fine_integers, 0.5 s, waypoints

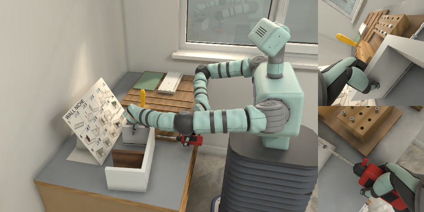R 393 61 37, 24 76 -60, 9 -64 -77, 16, tips 15 19 106, 22 53 101, 4 43 94. L 665 67 86, 22 3 -98, -14 99 -1, 11, tips 12 -22 104, 20 -46 105, 6 -46 105. Base. Camera 254 1094 912, 22 -82 -52, -97 -25 -2
39289,6120,3744,-22378,341,-3250,1630,1486,1922,10586,2245,5291,10134,394,4333,9369,66544,6673,8604,-2066,29131,151,1118,1176,-2225,10420,1964,-4609,10460,574,-4598,10509,0,0,0

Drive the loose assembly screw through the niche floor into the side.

39585,6115,3891,-22412,347,-3201,143,1830,5769,9237,1775,3604,9380,488,2908,8259,66454,6639,8514,-2049,29099,171,0,1748,-6603,7831,1580,-2793,9553,236,-2187,8646,-10,11,1
